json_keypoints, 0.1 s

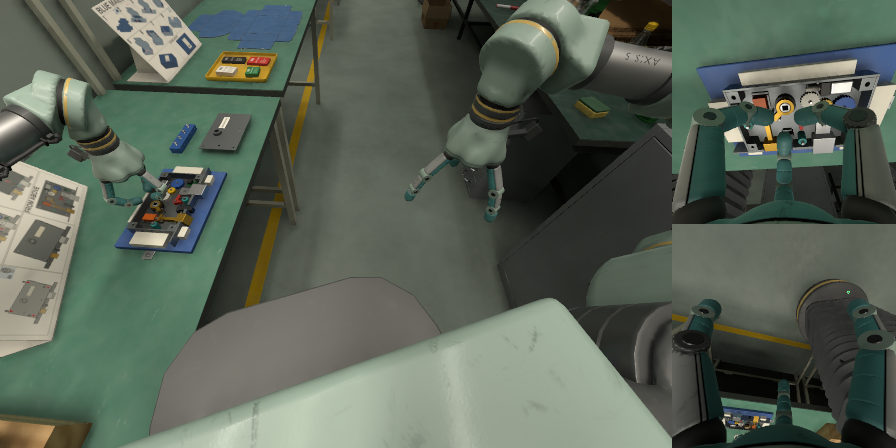R 352 -331 168, 0 0 -100, -81 59 0, 142, tips 0 -82 147, 71 41 147, -71 41 146. L 613 289 62, -1 1 -100, 100 4 -1, 25, tips 0 21 132, 18 -10 133, -18 -10 133. Base. Camera 95 -22 537, 54 -17 -82, -29 -96 0
{"right": {"points": [352.0, -330.7, 288.4, 417.4, -378.7, 168.4, 286.6, -282.9, 168.3], "thumb": [0.0, -81.8, 146.5], "index": [71.2, 41.2, 146.5], "middle": [-71.1, 40.8, 146.4]}, "left": {"points": [614.5, 287.6, 182.0, 635.9, 289.7, 61.8, 590.9, 288.0, 62.2], "thumb": [0.0, 20.9, 132.4], "index": [17.7, -10.3, 132.7], "middle": [-17.7, -9.7, 132.6]}, "base": [0.0, 0.0, 0.000]}

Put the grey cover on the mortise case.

{"right": {"points": [351.7, -330.7, 288.5, 417.2, -378.7, 168.6, 286.4, -282.9, 168.4], "thumb": [0.0, -82.0, 147.0], "index": [71.3, 41.3, 146.2], "middle": [-71.3, 40.5, 146.1]}, "left": {"points": [574.2, 293.8, 211.5, 595.7, 295.9, 91.3, 550.5, 294.1, 91.7], "index": [18.2, -9.8, 132.7], "middle": [-17.2, -9.2, 132.6]}, "base": [0.1, 0.0, 0.000]}
